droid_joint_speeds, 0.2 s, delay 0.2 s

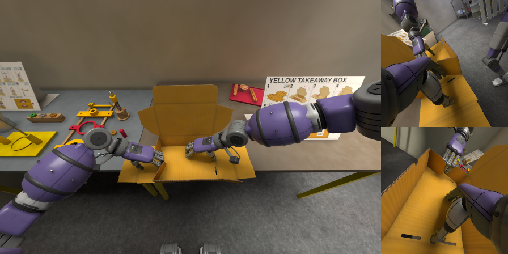R joints 112 37 -129 104 87 -13 -16, 423 -49 795, 2 3 -100, 21 98 4, 96, tips 16 -14 122, 21 106 124, 4 107 125, -13 107 121. L joints 34 44 -22 108 83 -77 -62, 374 160 813, -2 -11 -99, -3 99 -11, 62, tips 15 -8 124, 22 -85 126, 4 -86 125, -13 -86 122. Torso joints 440. Base. Head -1 50. Camera 159 -1 1319, 65 -1 -76, -1 -100 0

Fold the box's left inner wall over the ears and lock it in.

[0.02, 0.00, 0.00, 0.02, -0.06, 0.00, 0.07, 0.06, 0.000, 0.000, 0.000, 0.000, 0.000, 0.000, 0.000, 0.000, 0.000, 0.000, 0.000, 0.000, -1.00, 0.19, 0.99, -0.03, 0.88, 0.12, -0.63, 0.34, 0.000, 0.000, 0.000, 0.000, 0.000, 0.000, 0.000, 0.000, 0.000, 0.000, 0.000, 0.000, -0.002, 0.000, 0.000, 0.00, 0.00, 0.00]
